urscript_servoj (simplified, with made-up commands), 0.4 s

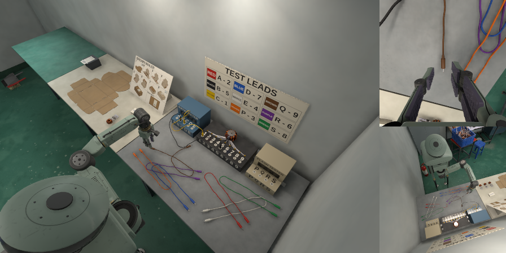R joints -93 109 84 97 -109 -93 -115, 604 337 72, -1 0 -100, -94 -33 0, 36. Torso joints 600. Base. Camera 262 -396 1122, 44 46 -77, 69 -73 -4
servoj([-1.6179, 1.8972, 1.4716, 1.6981, -1.9054, -1.6286, -2.0127])
rq_move(179)
set_torso([0.600])
set_base([0.000, 0.000, 0.0000])

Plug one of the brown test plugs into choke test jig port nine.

servoj([-1.6080, 1.8577, 1.5287, 1.7680, -1.8584, -1.5603, -2.0798])
rq_move(209)
set_torso([0.599])
